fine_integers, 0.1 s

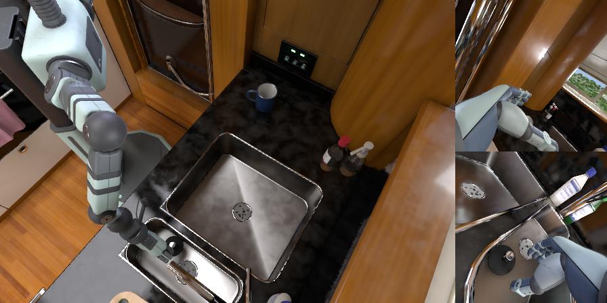R 249 -637 877, 0 0 -100, 71 -70 0, 56, tips 13 5 105, 18 73 105, 3 74 105, -10 74 102. L 434 71 1282, 17 -98 -9, -98 -18 5, 81, tips 13 10 103, 18 -89 104, 3 -89 105, -11 -90 102. Camera 423 -833 1856, 9 45 -89, 98 -18 1
24906,-63699,87689,28933,12171,0,5584,1272,505,10476,1768,7332,10550,337,7365,10518,-1041,7424,10223,43364,7099,128210,14308,-11440,12515,8060,1259,1027,10332,1776,-8898,10428,334,-8947,10526,-1057,-9014,10208

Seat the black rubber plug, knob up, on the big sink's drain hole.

24925,-63718,87704,28927,12174,6,5586,1280,486,10474,1765,7352,10549,340,7305,10535,-1044,7405,10223,43372,7088,128202,14298,-11443,12525,8060,1259,1027,10332,1776,-8898,10428,334,-8947,10526,-1057,-9014,10208
